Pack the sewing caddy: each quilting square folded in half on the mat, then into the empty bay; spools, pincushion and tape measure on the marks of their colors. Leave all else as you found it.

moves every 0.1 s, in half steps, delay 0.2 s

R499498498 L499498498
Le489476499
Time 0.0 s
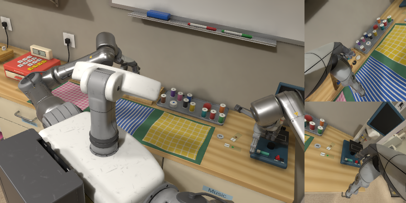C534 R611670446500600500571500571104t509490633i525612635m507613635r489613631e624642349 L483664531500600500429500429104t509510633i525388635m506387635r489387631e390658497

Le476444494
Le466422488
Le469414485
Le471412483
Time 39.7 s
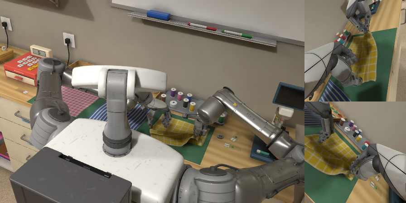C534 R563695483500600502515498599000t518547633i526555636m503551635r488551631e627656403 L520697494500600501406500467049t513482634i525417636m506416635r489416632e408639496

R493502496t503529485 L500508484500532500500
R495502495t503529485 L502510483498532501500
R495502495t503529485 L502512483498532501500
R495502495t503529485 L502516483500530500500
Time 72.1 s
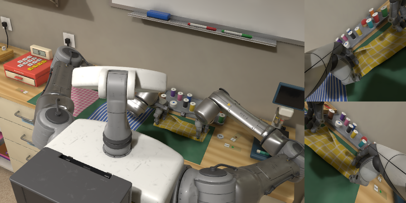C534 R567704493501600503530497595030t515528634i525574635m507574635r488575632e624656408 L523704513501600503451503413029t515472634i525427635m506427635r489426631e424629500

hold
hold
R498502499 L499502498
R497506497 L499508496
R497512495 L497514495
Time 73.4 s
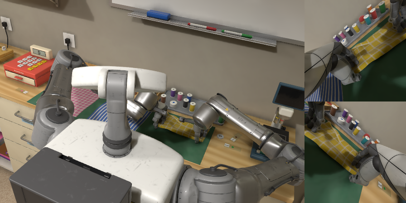C534 R566708491501600502530498595029t515528634i525574635m507574635r488575632e624659408 L523708512501600502451503413029t515472634i525427635m506426635r489426631e424632500

Rt501505500i500496500m500496500r500494500 Lt501495500i500505500m500505500r500505500
L499502498r500505500
Rt501505500m500496500r500494500 Lt501495500i500505500m500505500r500505500
Rt501505500i500496500m500496500r500494500 Lt501494500i500505500m500505500r500505500
Rm500496500r500494500 Li500505500m500505500r500505500
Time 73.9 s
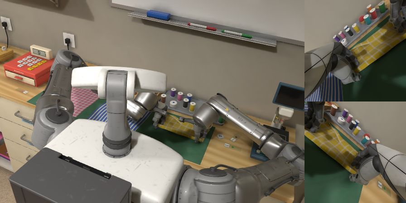C534 R566708491501600502530498595022t515531634i525570635m507570635r488568632e624659408 L522708512501600502451502413023t515471635i525432635m506431635r489431631e424632500

Rt501506499i500496500m500496500r500494499 Lt501493500i500505500m500505500r500505500
Rt501506499i500496500m500496500r500494499 Lt501492499i500505500m500505500r500505500
Ri500496500m500496500r500494500 Lt502490499i500505500m500505500r500505500
Rt501504500i500496500m500495500r500495500 Lt502489499i500506500m500505500r500505500
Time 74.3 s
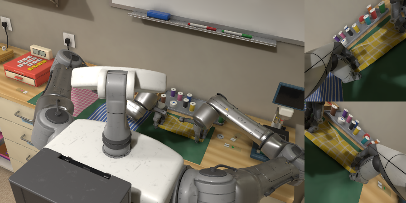C534 R566708491501600502530498595013t516536634i525566635m507565635r488561631e624659408 L522708512501600502451502413016t515470636i525438636m506438635r489437632e424632500

Ri500496500m500495500r500495500 Li500506500m500505500r500506500
Rt500503500i500496500m500495500r500495500 Lt502490499i500506500m500505500r500506500
Rt501504500i499496500m500495500r500495500 Lt502490499i500506499m500505500r500506500
Ri499495500m500495500 Lt502490499m500506500r500505500
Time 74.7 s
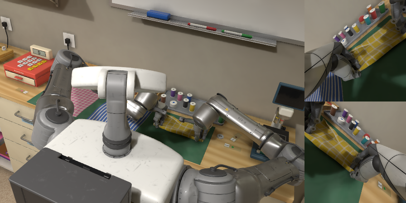C534 R566708491501600502530497595004t517539634i525561635m507559635r488554632e624659408 L523708512501600502451502413003t516464636i525444636m506444636r489445632e424632500

Rt501505500i500495500m500495500 Lt502489499
Rt501506500i500494500m500495500 Lt502491498m500502499
Rt500502500i500493499m500495500 Lt503478493i497509496m500506497
Rt501505499i499496499m500498499 Lt505465486i495516493m499510495
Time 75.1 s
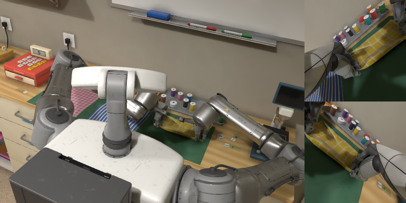C534 R566708491501600502530497595001t517540635i526558636m507555636r488551631e624658408 L523707512501600502451503413000t516462637i526446636m507446637r489449632e424632500

Rt502520494i497489496m499493497 Lt506457479i494521490m499514493
Rt504533487i495483493m499490495 Lt506457479
Rt506541480i495479490m499487493 Lt506457479
Rt506541480 Lt506458479m503512493
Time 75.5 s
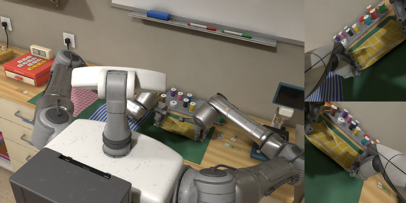C534 R566707491501600502530497595000t517540636i520555636m507554637r488551631e624658408 L523708512501600503451503413000t517460636i525447635m502448636r489451631e424632500

Rt506541480i500477490 Lt506459480
Rt505540480 Lt506459480
R499506498t505539480 Lt506459480
Rt505538481i495479490m495484492 Lt506459480
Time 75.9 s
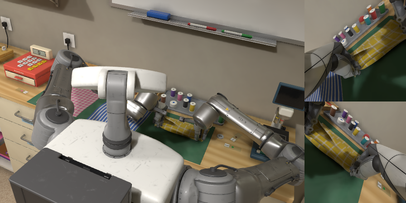C534 R566707491501600503530497595000t517543635i524554636m510557637r488551631e624658407 L523708512501600502451503413000t517459636i525447635m504449635r489450631e424632500

Rt505538481 Lt506459480
Rt505538481 Lt506459480
Rt505538481 Lt506459480
Rt505537481m498484492 L498506499t506459480
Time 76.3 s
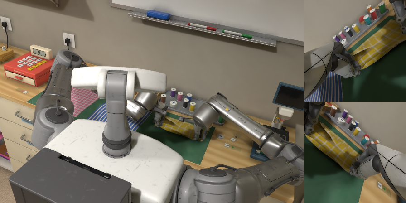C534 R566707491501600503530497595000t517543635i526554636m507557637r488551631e624658408 L523708512501600502451503413000t517459636i525447635m504449635r489449632e424632500

Rt505537481 Lt506459480
Rt505537481 Lt506459480
Rt505537481 L498506501t506459480
Rt505537481 Lt506459480
R499506498t505537481 Lt506459480
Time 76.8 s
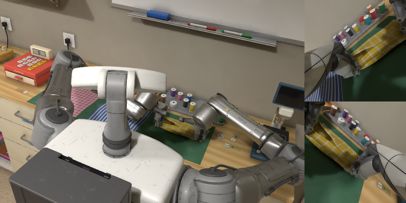C534 R566708491501600503530497595000t518545634i526555636m504553636r488551631e624658408 L523708512501600502451503413000t517459636i525447635m505449635r489449632e424632500

Rt505536481 Lt506459480
Rt505535482 Lt506459480
Rt505535482 Lt506459480
Rt504535482 Lt506459480
Rt504535482 Lt506459480
Rt504535482 Lt506459480
Rt504534482 Lt506459480
Rt504534482 Lt506459480
R501504498t504534482 Lt506459480
R502500499t504534482 L498502501t506459480
R500494500t504534482 L498496501t506459480
R500486500t504534482 L499486502t506459480
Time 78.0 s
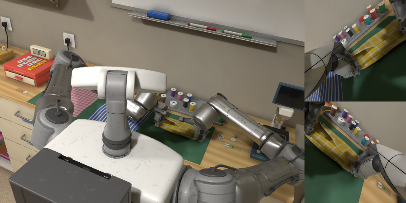C534 R566707491501600502530498595000t518547634i526556636m504552636r488551631e624658408 L523708512501600502451503413000t517459636i525447635m505449635r489449632e424632500

R501480502t504534482 L501478502t506459480e502484499
R501476502t504534482 L500474500t506459480e502480499
R500474500t504534482 L500474500t505459480e502480499
R501474502t504534482 L500476500t505459480
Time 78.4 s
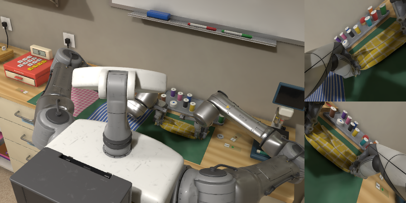C534 R566704492501600502530498595000t518547634i526555636m504551635r488551631e624656408 L523704512501600502451503413000t517459636i525447635m505449635r489449632e424629500

R501478502t504534482 L500480500t505459480
R502482501t504534482 L500482500t505459480
R500488500t504534482 L500486500t505459480
R499494498t504534482 Lt505459480
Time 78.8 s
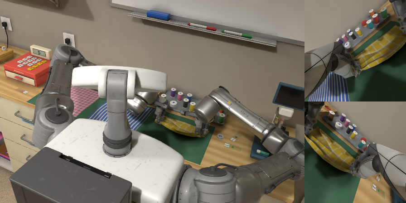C534 R567700493501600502530497595000t518547634i526555636m504551635r488551631e624654409 L523700513501600502451503413000t517459636i525447635m505449635r489449632e423626499

Rt504534482 Lt505459480
Rt504534482 L499498498t505459480
Rt504534482 Lt505459480
Rt504534482 Lt505459480
Rt504534482 Lt505459480
Rt504534482 Lt505459480
Rt504534482 Lt505459480
Rt504534482 Lt505459480
Rt504534482 Lt505459480
Rt504534482 Lt505459480
Rt504534482 Lt505459480
Rt504534482 Lt505459480
Rt504534482 Lt505460480
Rt504534482 Lt505460480
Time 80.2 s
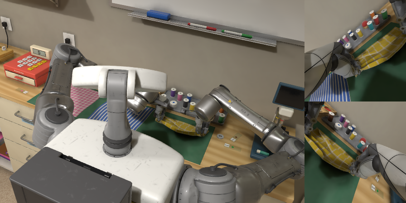C534 R567699493501600502530498595000t518547634i526555636m504551635r488551631e624653409 L523699513501600502451503413000t517459636i525446636m505449635r489449632e423626499

Rt504534482 Lt505460480
Rt504534482 Lt505460480
Rt504534482 Lt505460480
Rt504534482 Lt505460480
Rt504534482 Lt505460480
Rt504534482 Lt505460480
Rt504534482 Lt505460480
Rt504534482 Lt505460480
Rt504534482 Lt505460480
Rt504534482 Lt505460480
Rt504534482 Lt505460480
Rt504534482 Lt505460480
Rt504534482 Lt505460480
Rt504534482 Lt505460480
Rt504534482 Lt505460480
Rt504534482 Lt505460480
Rt504534482 Lt505460480
Rt504534482 Lt505460480
Rt504534482 Lt505460480
Rt504534482 Lt505460480
Rt504534482 Lt505460480
Rt504534482 Lt505460480
Rt504534482 Lt505460480
Rt504534482 Lt505460480
Rt504534482 Lt505460480
Rt504534482 Lt505460480
Rt504534482 Lt505460480
Rt504534482 Lt505460480
Rt504534482 Lt505460480
Rt504534482 Lt505460480
Rt504534482 Lt505460480
R500492500t504534482 L500494500t505460480
R501486504t504534482 L501486504t505460480
R504478507t504534482 L504478507t505460480
R505472511t504534482 L505470511t505460480
R507466513502502501500t504534482 L505466513t505460480
R508462514t504534482 L506462515t505460480
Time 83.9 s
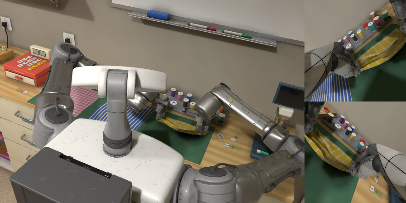C534 R567696494501600502530498595000t518547634i526555636m504551635r488551631e624651410 L524696514501600502451503413000t517459636i525446636m505449635r489449632e423623499

R508462516502500499500t504534482e496490509 L506462515502500499500t505460480
R507462519t504534482 L506462515t505460480e503474497
R507464519t504534482 L506464517t505460480
R509464518t504534482 L507464519t505460480
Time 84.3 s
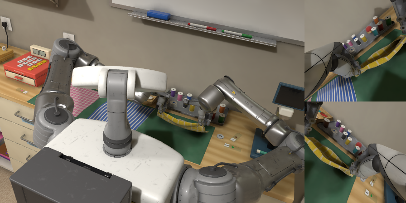C534 R569689498501600503530497595000t518547634i526555636m504551635r488551631e624648412 L525689518501600503451503413000t517459636i525446636m505449635r489449632e424618498

R509464518t504534482 L507466519t505460480
R509464520t504534482 L507464519t505460480
R509468520t504534482 L506466517t505460480
R509470518t504534482 L506470517t505460480
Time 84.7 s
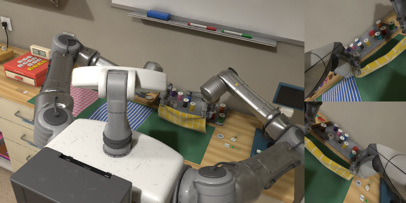C534 R571681502501600503530497595000t518547634i526555636m504551635r488551631e623643414 L527681522501600503451503413000t517459636i525446636m505449635r489449632e425614498

R508476514t504534482 L506476515t505460480
R505482511t504534482 L504482509t505460480
R501490504t504534482 Lt505460480
Rt504534482 L500494500t505460480
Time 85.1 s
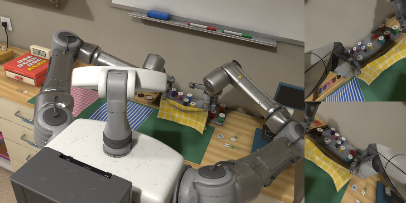C534 R573676506501600503530497595000t518547634i526555636m504551635r488551631e622640415 L528676526501600503451503413000t517459636i525446636m505449635r489449632e426611497

R499498498t504534482 Lt505460480
Rt504534482 Lt505460480
Rt504534482 Lt505460480
Rt504534482 Lt505460480
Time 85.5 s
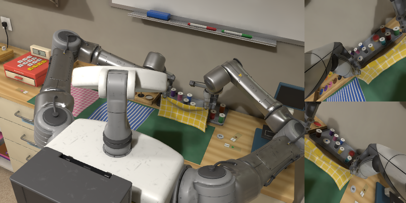C534 R573675507501600503530497595000t518547634i526555636m504551635r488551631e622640415 L528675527501600503451503413000t517459636i525446636m505449635r489449632e426611497

Rt504534482 Lt505460480
Rt504534482 Lt505460480
Rt504534482 Lt505460480
Rt504534482 Lt505460480
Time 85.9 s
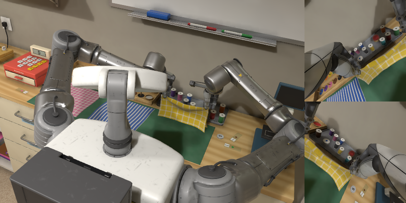C534 R573675507501600503530497595000t518547634i526555636m504551635r488551631e622640415 L528675527501600503451503413000t517459636i525446636m505449635r489449632e426611497

Rt504534482 Lt505460480
Rt504534482 Lt505460480
Rt504534482 Lt505460480
Rt504534482 Lt505460480
Rt504534482 Lt505460480
Rt504534482 Lt505460480
R499500496504500499500t504534482 L499500496503500497500t505460480
R499502496510500497500t504534482 L499504496509500494500t505460480
